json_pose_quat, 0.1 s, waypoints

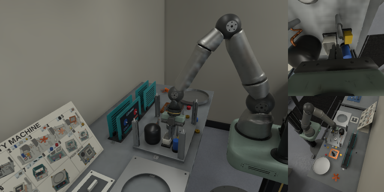R 404 190 65, 0 26 -97, -100 -2 0, 2. Base. Camera 174 906 671, 42 -79 -44, -90 -44 -5
{"arm": {"position": [0.404, 0.190, 0.065], "rotation": [0.092, -0.709, 0.693, 0.093], "gripper": 0.002}, "base": [0.000, 0.000, 0.000]}

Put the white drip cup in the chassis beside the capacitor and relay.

{"arm": {"position": [0.405, 0.190, 0.055], "gripper": 0.000}}
